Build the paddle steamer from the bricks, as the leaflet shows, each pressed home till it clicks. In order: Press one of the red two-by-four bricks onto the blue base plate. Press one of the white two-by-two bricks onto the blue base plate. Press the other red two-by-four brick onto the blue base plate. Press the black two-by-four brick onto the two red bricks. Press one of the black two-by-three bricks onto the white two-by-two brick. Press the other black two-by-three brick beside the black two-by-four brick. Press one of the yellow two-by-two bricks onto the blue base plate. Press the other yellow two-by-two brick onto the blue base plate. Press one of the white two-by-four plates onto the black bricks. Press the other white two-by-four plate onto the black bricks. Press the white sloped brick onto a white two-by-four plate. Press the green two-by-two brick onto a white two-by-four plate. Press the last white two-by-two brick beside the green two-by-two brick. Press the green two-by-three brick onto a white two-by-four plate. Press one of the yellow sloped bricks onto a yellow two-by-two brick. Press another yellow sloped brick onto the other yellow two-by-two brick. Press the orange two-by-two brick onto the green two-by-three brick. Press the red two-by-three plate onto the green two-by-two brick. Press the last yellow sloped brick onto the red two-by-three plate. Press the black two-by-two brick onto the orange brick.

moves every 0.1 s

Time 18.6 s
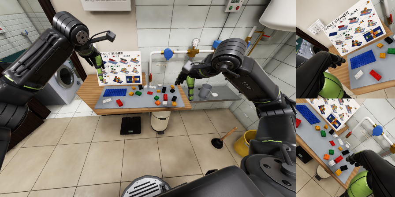C544 R544570344500600499471501596096t515488623i521606624m504606625r487607622l472604602e613563304 L445559365500600500529500404096t515512623i521394624m504394625r487393622l472396602e407545289 E483544

R499499499 L499499498
R499496499 L499496498
R499489498e499491501 L499489499e501491501
R500481498e500482499 L500482499e501483500
R500479499e501478498 L500479499e500479500
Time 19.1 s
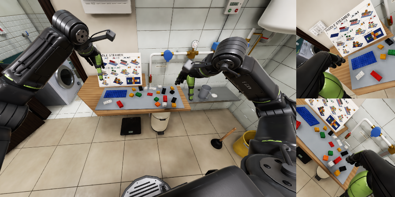C544 R544570344500600499471501596096t515488623i521606624m504606625r487607622l472604602e612564304 L445559365500600500529499404096t515512623i521394624m504394625r487393622l472396602e407546289 E483544

R499484499e501483499 L499484498e500484500
R499491498e500491500 L499491498e500492500
hold
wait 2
R499498499
hold
